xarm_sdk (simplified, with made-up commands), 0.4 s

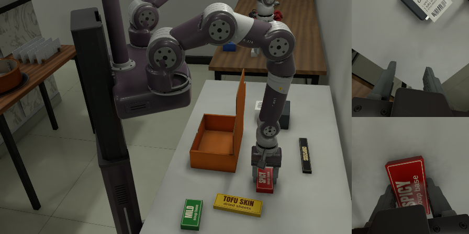R 343 -278 815, 0 0 -100, 90 -44 0, 56. L 564 211 1072, 0 0 -100, -100 0 0, 51. Base. Camera -111 -1099 1666, 16 83 -53, 97 -25 -8
right.set_servo_cartesian([343.2, -278.5, 815.5, 179.8, 0.2, 64.0])
right.set_gripper_position(502)
left.set_servo_cartesian([563.8, 211.3, 1071.7, -179.8, 0.1, -89.9])
left.set_gripper_position(464)
base.move(0.0, 0.0, 0.0)

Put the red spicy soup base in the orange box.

right.set_servo_cartesian([345.9, -275.2, 833.1, 179.7, 0.0, 64.1])
right.set_gripper_position(476)
left.set_servo_cartesian([563.8, 211.2, 1071.7, -179.8, 0.1, -89.9])
base.move(-0.1, 0.0, 0.0)
